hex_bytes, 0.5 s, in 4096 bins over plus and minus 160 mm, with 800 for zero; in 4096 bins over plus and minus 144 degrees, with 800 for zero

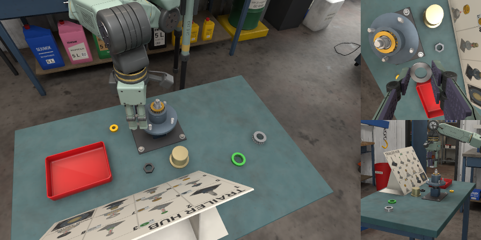R -77 450 331, 0 100 1, 6 1 -100, 35. Base. Camera 642, 6 81 58, 100 -7 0

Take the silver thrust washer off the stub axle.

65DA5DC80801800841CA0800800800
